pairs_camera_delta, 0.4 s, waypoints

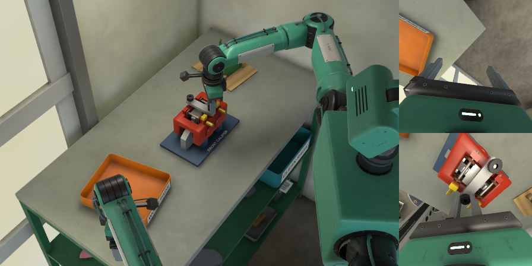R 41 -90 1749, 0 66 75, -22 -73 65, 23. L -207 280 1377, 0 67 74, -6 74 -67, 110. Base. Camera 1415, 0 -67 -74

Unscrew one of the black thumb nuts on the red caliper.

R: position x=+1 y=+0 z=-1 rotation rx=+0.4 ry=-0.6 rz=-0.8 grip=+10 | L: position x=+0 y=+0 z=+0 rotation rx=+0.0 ry=+0.0 rz=+0.0 | base forward=+0 left=+0 turn_left=+0.0
